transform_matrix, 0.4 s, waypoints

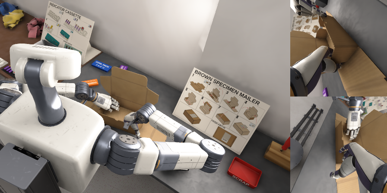R 398 -106 72, -6 -12 -99, 44 89 -14, 55, tips 15 -1 125, 15 94 125, 6 43 74, -10 41 66, -22 39 60. L 518 111 18, 50 12 -85, -6 99 11, 22, tips 18 -48 122, 22 -60 121, 3 -109 126, -13 -106 121, -28 -104 102. Base. Camera -289 -400 1134, 64 23 -73, 39 -92 6
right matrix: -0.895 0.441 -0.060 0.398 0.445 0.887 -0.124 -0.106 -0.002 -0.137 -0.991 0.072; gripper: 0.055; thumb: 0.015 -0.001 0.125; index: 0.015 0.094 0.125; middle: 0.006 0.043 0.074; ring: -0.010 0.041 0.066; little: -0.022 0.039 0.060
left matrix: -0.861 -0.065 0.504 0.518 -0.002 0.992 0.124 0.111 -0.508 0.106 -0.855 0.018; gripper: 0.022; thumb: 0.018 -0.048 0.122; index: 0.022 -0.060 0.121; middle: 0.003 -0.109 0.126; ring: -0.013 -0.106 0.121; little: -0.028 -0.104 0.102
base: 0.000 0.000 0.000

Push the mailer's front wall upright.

right matrix: -0.895 0.442 -0.063 0.401 0.446 0.886 -0.124 -0.106 0.001 -0.139 -0.990 0.071; middle: 0.006 0.043 0.075; little: -0.021 0.039 0.059
left matrix: -0.737 -0.112 0.667 0.520 0.054 0.973 0.223 0.115 -0.674 0.200 -0.711 0.008; gripper: 0.008; thumb: 0.019 -0.070 0.110; index: 0.021 -0.052 0.119; middle: 0.004 -0.110 0.126; little: -0.028 -0.105 0.102
